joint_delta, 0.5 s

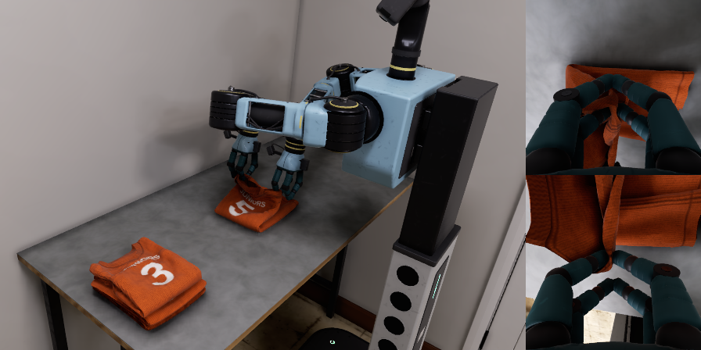R joints 81 13 -103 114 -107 69 14, 300 69 93, -1 20 -98, 0 -98 -20, 0, tips 19 -10 130, 19 6 128, -19 4 128, -19 -5 128. L joints 86 17 -104 86 -97 86 -19, 471 71 93, 0 21 -98, 0 -98 -21, 0, tips 19 4 131, 19 -5 132, -19 -6 130, -19 10 129. Torso joints 729. Base. Camera -323 1071 747, 51 -73 -45, -79 -61 8

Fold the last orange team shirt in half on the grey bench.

R493549490535475471493500t500526484i500466474m500468474r500532474 L493449494451500517503501t500472480i500541465m500537471r500464474 B500500500
